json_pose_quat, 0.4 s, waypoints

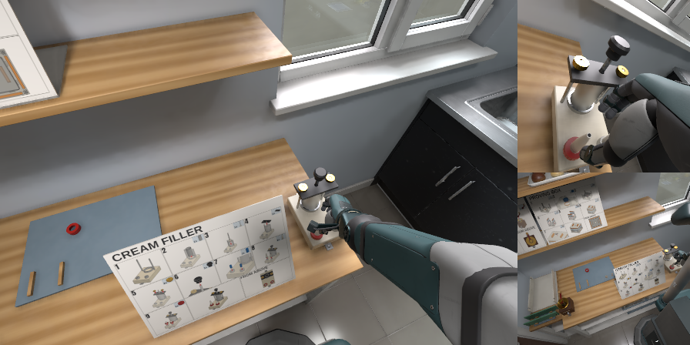R 230 458 158, -14 11 -98, 59 81 0, 55, tips 15 12 124, 22 82 125, 4 81 126. Base. Head 72 54. Camera -37 242 787, 18 55 -81, 95 -31 0
{"arm": {"position": [0.230, 0.458, 0.158], "rotation": [0.084, -0.310, -0.947, -0.028], "gripper": 0.055, "thumb": [0.015, 0.012, 0.124], "index": [0.022, 0.082, 0.125], "middle": [0.004, 0.081, 0.126]}, "base": [0.000, 0.000, 0.000], "head": [1.250, 0.948]}

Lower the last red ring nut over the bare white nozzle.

{"arm": {"position": [0.202, 0.518, 0.240], "rotation": [0.072, -0.247, -0.966, -0.019], "gripper": 0.054, "thumb": [0.014, 0.012, 0.124]}, "head": [1.248, 0.948]}
